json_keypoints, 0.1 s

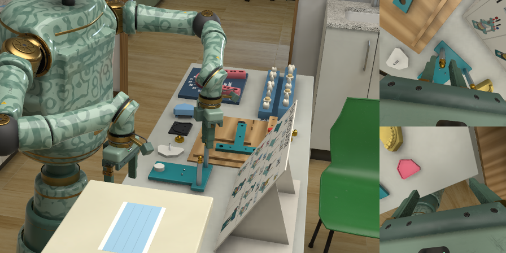R 381 -278 121, 0 0 -100, 0 -100 0, 110. L 477 81 103, 0 0 -100, 65 -76 0, 29. Base. Camera 1062 -1510 974, -34 83 -44, 92 40 4
{"right": {"points": [380.9, -278.5, 241.2, 380.9, -213.4, 121.2, 380.9, -343.4, 121.1]}, "left": {"points": [477.3, 81.6, 223.3, 493.4, 62.8, 103.3, 461.2, 100.1, 103.2]}, "base": [0.0, 0.0, 0.000]}

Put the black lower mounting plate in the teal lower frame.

{"right": {"points": [381.3, -278.3, 240.7, 381.3, -213.3, 120.7, 381.3, -343.3, 120.7]}, "left": {"points": [477.5, 81.3, 228.4, 493.6, 62.4, 108.4, 461.4, 99.8, 108.3]}}
